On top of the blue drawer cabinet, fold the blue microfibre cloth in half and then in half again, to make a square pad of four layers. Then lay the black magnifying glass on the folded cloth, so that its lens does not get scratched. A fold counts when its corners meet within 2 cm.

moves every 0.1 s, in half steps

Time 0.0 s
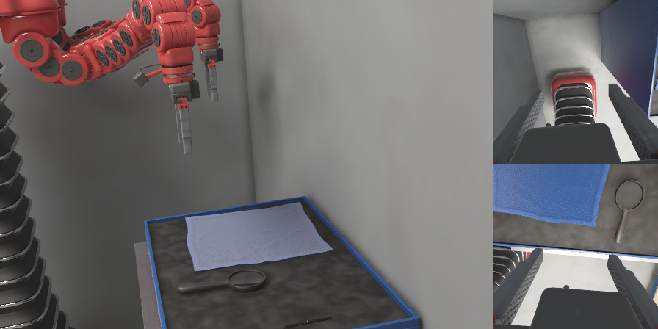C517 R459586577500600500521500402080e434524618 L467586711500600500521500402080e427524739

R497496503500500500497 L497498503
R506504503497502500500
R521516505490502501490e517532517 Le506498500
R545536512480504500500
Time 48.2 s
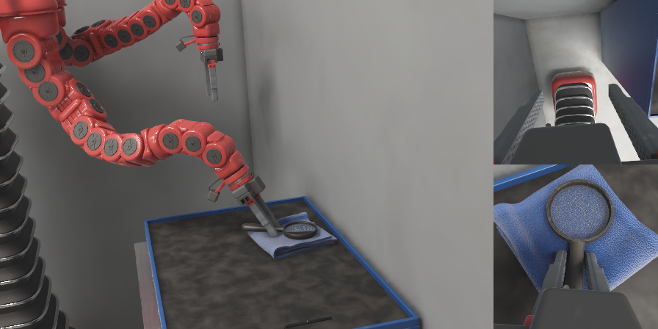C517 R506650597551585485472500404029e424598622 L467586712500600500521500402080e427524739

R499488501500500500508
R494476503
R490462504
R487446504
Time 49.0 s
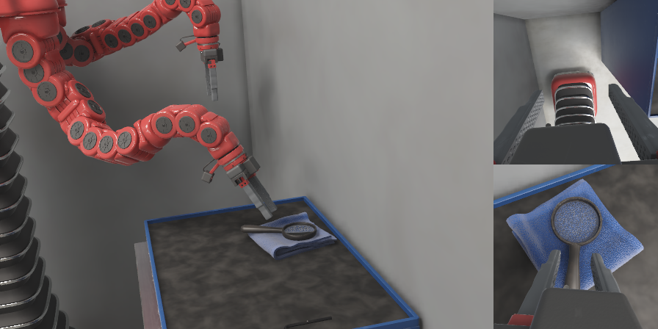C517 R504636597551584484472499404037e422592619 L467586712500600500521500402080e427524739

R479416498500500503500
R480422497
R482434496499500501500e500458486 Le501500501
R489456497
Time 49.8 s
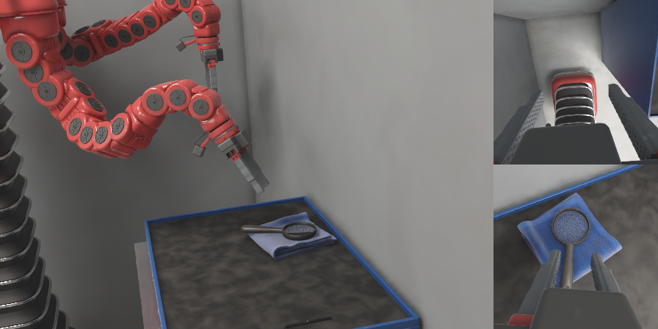C517 R500621596551585484472499404037e421584615 L467586711500600500521500402080e427524739

hold
hold
hold
hold
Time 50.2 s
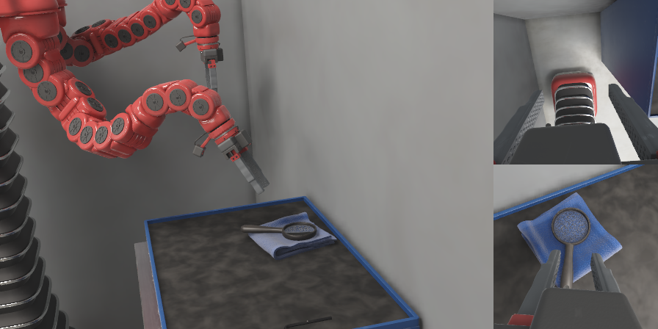C517 R500621596550585484472499404037e421584615 L467586711500600500521500402080e427524739

hold
hold
hold
hold
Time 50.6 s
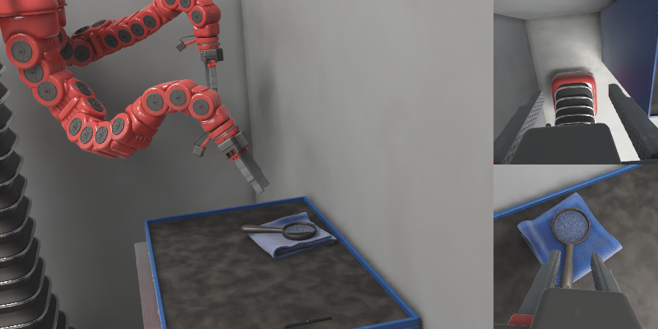C517 R500621596550585484472499404037e421583615 L467586711500600500521500402080e427524739

done
